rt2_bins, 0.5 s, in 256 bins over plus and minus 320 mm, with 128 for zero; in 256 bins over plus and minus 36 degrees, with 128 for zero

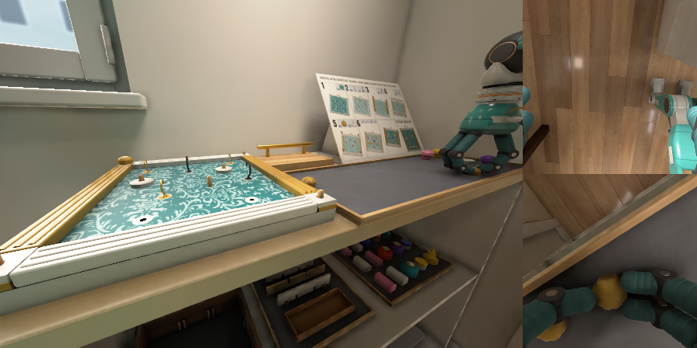R 343 -625 809, 0 0 -100, 49 87 0, 18, tips 0 -19 129, 12 16 130, -12 16 130. L 330 396 954, -2 8 -100, 2 -100 -8, 126, tips 0 75 145, 12 -74 147, -12 -74 147. Base. Head -23 17. Camera 178 -36 923, 88 -37 -30, -39 -92 0

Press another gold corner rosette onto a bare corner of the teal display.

0 130 131 137 128 128 132 250 128 129 128 128 127 128 128 127 128 128 128 128 128 128 128 0 128 128 128 128 128 128 128 128 128 128 128 128 128 128
